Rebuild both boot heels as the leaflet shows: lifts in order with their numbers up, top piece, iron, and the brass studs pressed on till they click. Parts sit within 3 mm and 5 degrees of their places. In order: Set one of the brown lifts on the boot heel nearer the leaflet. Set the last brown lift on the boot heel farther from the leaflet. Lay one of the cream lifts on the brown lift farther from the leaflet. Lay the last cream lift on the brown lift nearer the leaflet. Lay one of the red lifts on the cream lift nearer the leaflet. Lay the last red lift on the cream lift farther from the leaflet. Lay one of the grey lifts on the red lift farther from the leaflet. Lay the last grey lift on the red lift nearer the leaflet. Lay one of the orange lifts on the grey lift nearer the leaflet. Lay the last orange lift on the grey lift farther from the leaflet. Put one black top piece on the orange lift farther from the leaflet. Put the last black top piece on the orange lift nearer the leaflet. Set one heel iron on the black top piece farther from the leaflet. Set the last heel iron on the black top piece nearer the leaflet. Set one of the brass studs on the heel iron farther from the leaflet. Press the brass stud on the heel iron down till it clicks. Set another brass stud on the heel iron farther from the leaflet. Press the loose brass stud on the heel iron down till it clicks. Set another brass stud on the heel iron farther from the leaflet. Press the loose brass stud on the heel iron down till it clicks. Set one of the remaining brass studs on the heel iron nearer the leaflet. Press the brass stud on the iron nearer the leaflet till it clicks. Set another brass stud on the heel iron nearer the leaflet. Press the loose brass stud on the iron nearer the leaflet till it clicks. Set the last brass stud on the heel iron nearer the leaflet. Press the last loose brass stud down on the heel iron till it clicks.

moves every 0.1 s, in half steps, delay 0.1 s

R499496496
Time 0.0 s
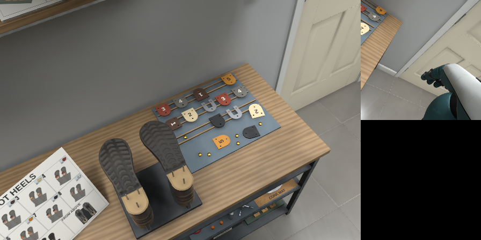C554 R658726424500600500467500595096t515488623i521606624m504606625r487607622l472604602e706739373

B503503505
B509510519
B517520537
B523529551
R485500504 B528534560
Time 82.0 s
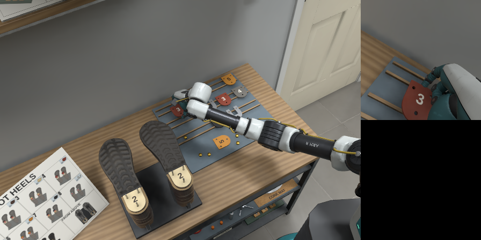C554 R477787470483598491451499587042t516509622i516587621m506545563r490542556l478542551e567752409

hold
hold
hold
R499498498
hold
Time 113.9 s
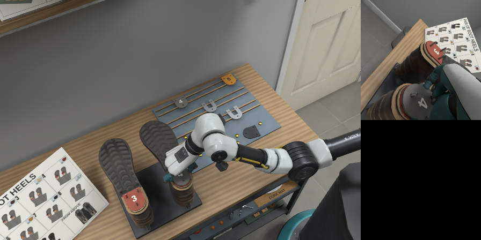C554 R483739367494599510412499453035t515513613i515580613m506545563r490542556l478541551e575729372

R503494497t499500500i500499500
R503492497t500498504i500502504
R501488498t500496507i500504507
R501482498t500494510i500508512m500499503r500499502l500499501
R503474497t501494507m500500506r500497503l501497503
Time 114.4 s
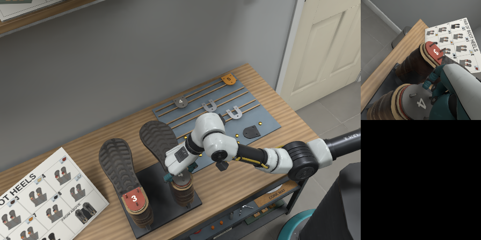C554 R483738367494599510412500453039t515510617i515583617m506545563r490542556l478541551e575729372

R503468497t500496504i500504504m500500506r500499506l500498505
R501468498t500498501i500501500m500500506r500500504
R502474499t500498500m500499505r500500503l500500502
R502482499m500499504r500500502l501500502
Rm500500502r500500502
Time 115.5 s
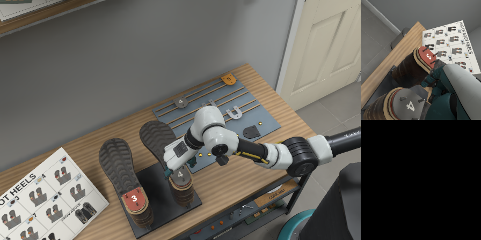C554 R483731367494599510412500453050t515503624i515591625m506544574r490540566l478539559e573724372

B502501503
hold
B501501500
B501501500
hold
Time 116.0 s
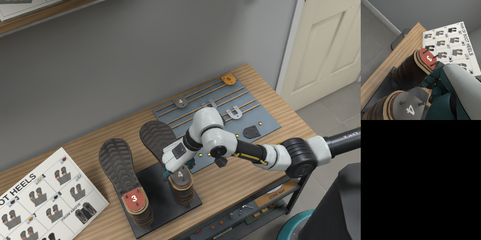C554 R482731365494599510412499453050t515503624i515591625m506544574r490540566l478539559e572724371

B501500502
B502501502
B502501502
B502501502
R503496497 B502501503
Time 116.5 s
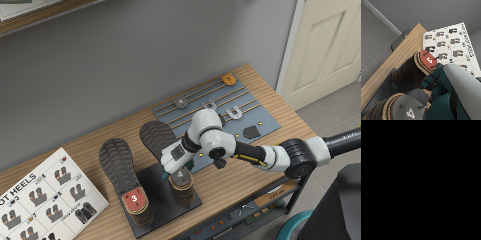C554 R481731364494599510412500452050t515503624i515591625m506544574r490540566l478539559e572724371

B503502503
B503502504
B503502504
B504502504
B504502504
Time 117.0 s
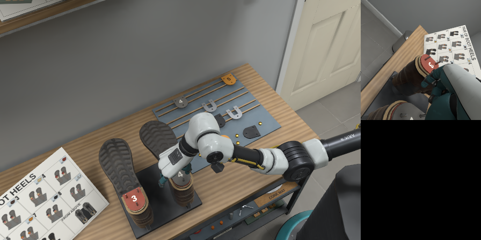C554 R480731361494599509413500451050t515503624i515591625m506544574r490540566l478539559e570724369

B504502504
B504502505
B504502505
B504502505
B505502505
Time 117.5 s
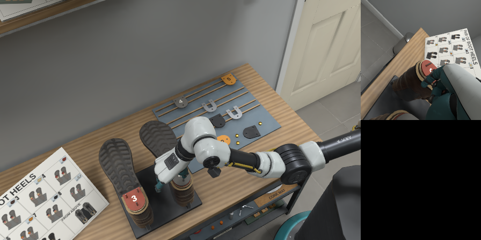C554 R477731357494599509414500449051t514501624i515591625m506544574r490540566l478539559e567724366

Rt502502500 B505502505
B505503505
Rt503504501 B505503506
Rt504507501 B505502506
Rt504508501 B504502506
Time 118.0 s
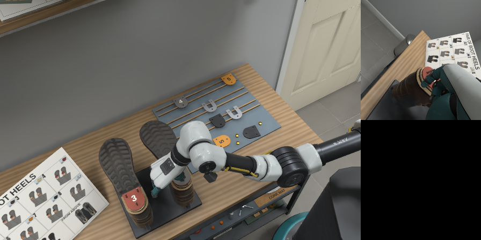C554 R474731352494599509415500447052t514500624i515591625m506544574r490540566l478539559e564724364

Rt500501500 B504503505
B505503505
B505502505
B505502505
B505502505
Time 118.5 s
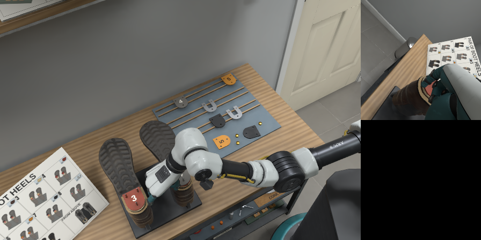C554 R471731347494599509416500446049t515503625i515591625m506544574r490540566l478539559e561724360

B504502505
Rt500499500 B504503505
B504503505
B504502504
B504502504
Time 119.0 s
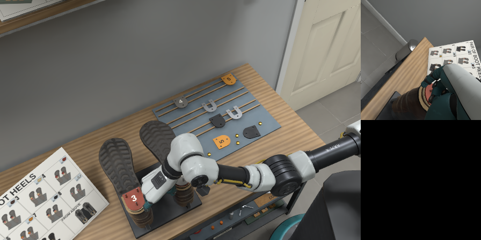C554 R469731342493599509417500444050t515503625i515591625m506544574r490540566l478539559e558724357

B504502504
B503501504
B503501503
B503502503
B502502503
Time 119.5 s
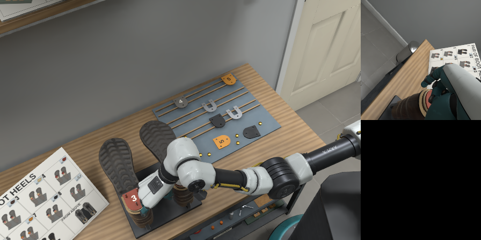C554 R467731339493599509418499443050t515503625i515591625m506544574r490540566l478539559e556724355

B502501503
B502501502
B502501502
hold
hold
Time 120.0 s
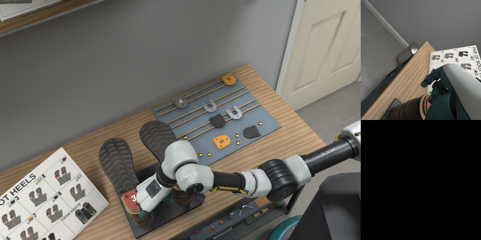C554 R466731337493599509418500442050t515503625i515591625m506544574r490540566l478539559e555724354

R504496499 B501500501
hold
B503502503
B510506511
B520511523
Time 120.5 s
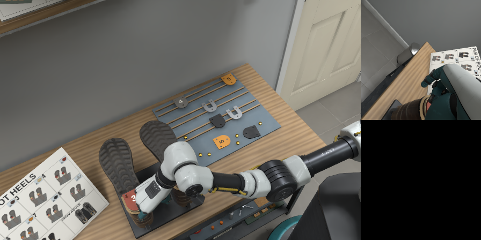C554 R465731335493599509419499442050t515503625i515591625m506544574r490540566l478539559e554724353

B529515532
B533518537
B532518536
B527515531
B518510520
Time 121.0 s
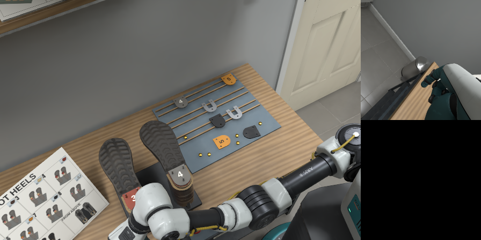C554 R451732303493599508427500432050t515503625i515591625m506544574r490540566l478539559e539724334

B507504508
hold
hold
hold
hold
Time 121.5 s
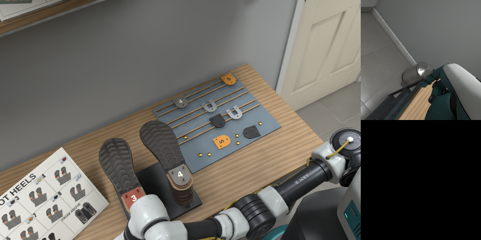C554 R450730298491599508428499430050t515503625i515591625m506544574r490540566l478539559e535724327

hold
hold
hold
hold
hold
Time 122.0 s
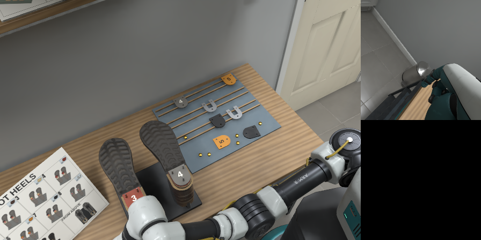C554 R449731297492599508428499430050t515503625i515591625m506544574r490540566l478539559e534724327

hold
R501486527500508500500t500502498i500498498
R498474556500514500500t499501500i500499500
R496466588500522500500i500499499
R499462606498526499500t499500499
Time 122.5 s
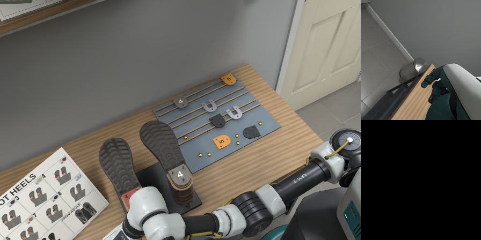C554 R449728305492599508424499435048t515504624i515590625m506544574r490540566l478539559e533725330

R500462618498530499500
R500464620499530498500t499501499
R503466621499530498500
R505468621499530498500
R507474622500530500500
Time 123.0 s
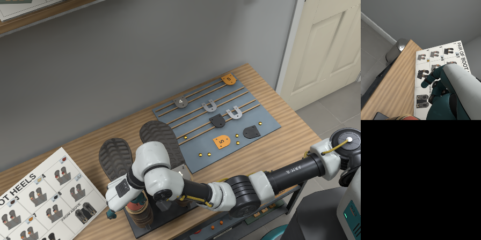C554 R448720336496600508409499458047t514505623i515589624m506544574r490540566l478539559e528726343

R509478622500528500500
R511482621499528498500
R514484623499528498500
R516490622498528501500
R518496623498530501500
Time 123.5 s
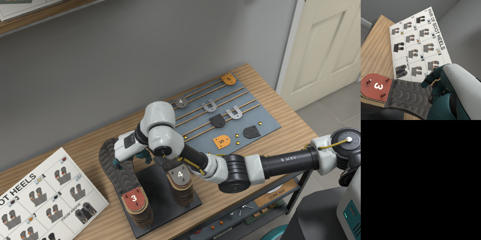C554 R451716369498600507402500482047t514505623i515589624m506544574r490540566l478539559e524727361

R518500623500530500500
R519504621500528500500
R523510620500528500500
R526514621498528501500
R525520620498528501500
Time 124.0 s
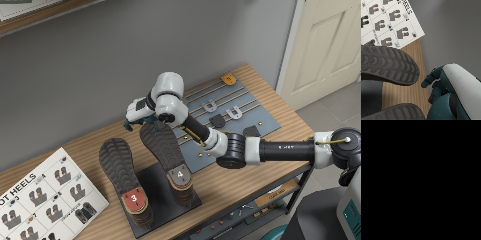C554 R455718401500600506400500509047t514505623i515589624m506544574r490540566l478539559e526730382

R527524617498528501500
R528532615500528500500
R529538612500528500500
R531544610498528501500
R532548607498528501500
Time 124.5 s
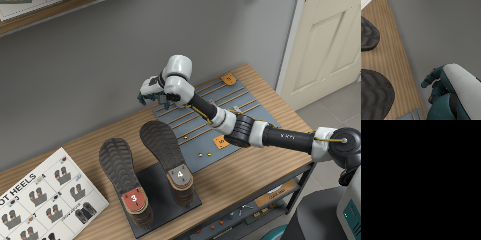C554 R462727432501600504406500534047t514505623i515589624m506544574r490540566l478539559e535735405

R532554605500530500500
R531560601501530502500
R532568597499530502500
R532572591499530502500
R531580587499532502500
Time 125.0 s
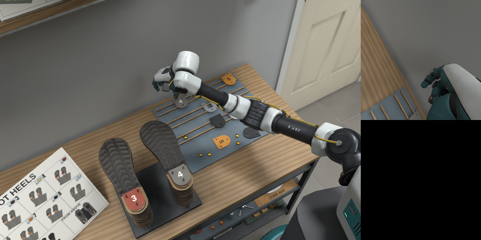C554 R469744459502600502418500557047t514505623i515589624m506544574r490540566l478539559e551740424

R532586581500532500500
R530592573500532500500
R528596567501532502500
R524598558501532502500
R521596548501530502500
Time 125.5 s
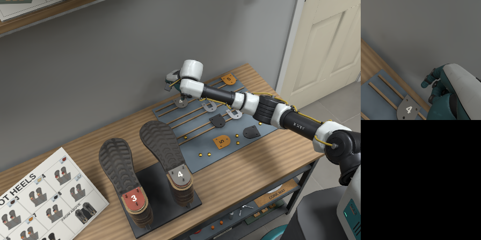C554 R476768480501600500438500578047t514505623i515589624m506544574r490540566l478539559e564743432

R516576531501524502500
R511554520501516502500
R506528509500510500500
R505510503
R503498497
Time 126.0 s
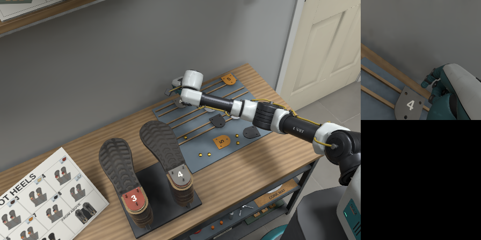C554 R479784487500600499452501588047t514505623i515589624m506544574r490540566l478539559e563748429

R503496497
hold
R503496497501500502500
R503496497
hold
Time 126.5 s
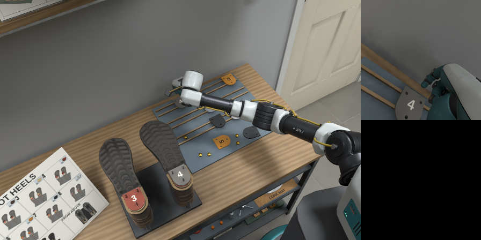C554 R479785486500600500452500588047t514505623i515589624m506544574r490540566l478539559e563748428

R503504497
R505520497
R505528497
R504526499
R504518499
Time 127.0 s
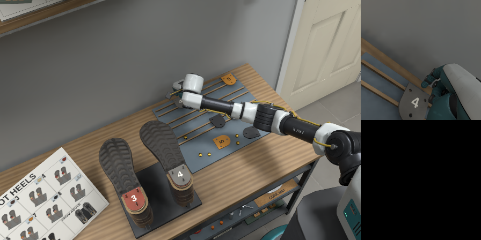C554 R479789486500600500452500588047t514505623i515589624m506544574r490540566l478539559e564750428

R503514497
R503508497
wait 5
R503494497
hold
hold
R504494499
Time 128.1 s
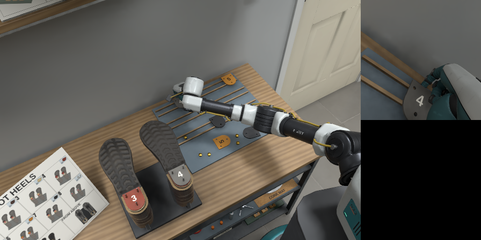C554 R479793486500600500452500588047t514505623i515589624m506544574r490540566l478539559e564751427

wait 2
Rt501503495i500495492
Rt501504493
Ri500498495
Rt501504503i501498504
Rt501506506i501493505m500500497r500500497l501501498
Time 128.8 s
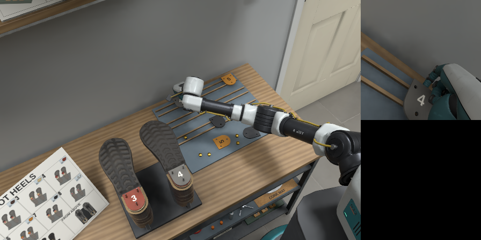C554 R479792486500600500452500588043t515507617i515586617m506544574r490540566l478539559e564751427

Ri501492503
R503494497t500509502i501489501m500500497r500500497l501500497
R503492497t500510500m500500497r500500497l500500498
R503486497t500512497i501489497m500500497r500500497l500500498
R503482497m500500497r500500497l500500498
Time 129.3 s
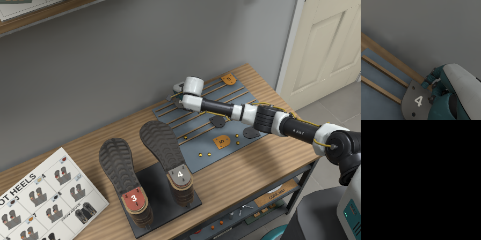C554 R479792486500600500452500588042t515508623i516585622m506544570r490540562l479539556e564751427

R502476499m500500497r500500497l500501498
R504472499t500509498m500500497l500501498
R503468497t499507498m500500497r500501498l500501498
R503472497
R501478498m500501498r500501498l500501498
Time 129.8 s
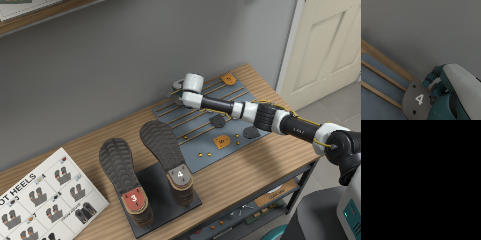C554 R479787486500600500452500588040t515510622i516587620m506544565r490541558l478541553e564749428

hold
R504494499
Rr499502499
hold
hold
R503484497501500502500e499490498
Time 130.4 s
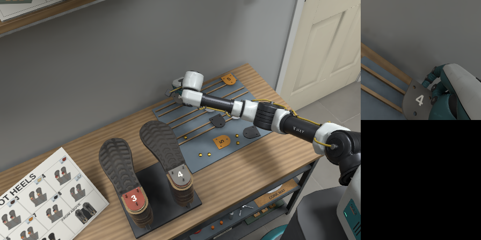C554 R479785486500600500452500588042t514509621i516586620m506545563r490543556l478542551e564748429

R503466497e497474495
R504448499t501510500e494458491
R503442497e491452490
R503448497e491454488
R503454497e491456488
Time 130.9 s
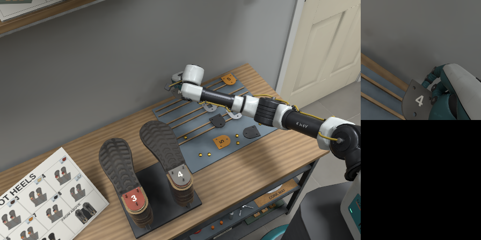C554 R479775486499600500452500588042t514508621i516585620m506545563r490543556l478542551e564741428

R503460497e493456487
R503458497e491454488
R503462497e491454488
R504474499i500490500e491462488
R503490497e493480489
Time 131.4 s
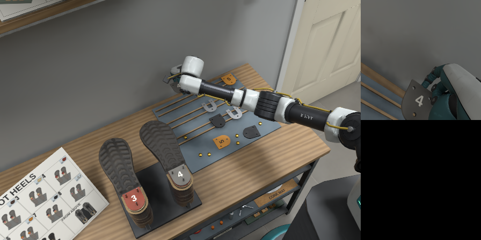C554 R479765486499600500452500588042t514508621i516584620m506545563r490543556l478542551e562730426

hold
hold
hold
R504492499
R503490497
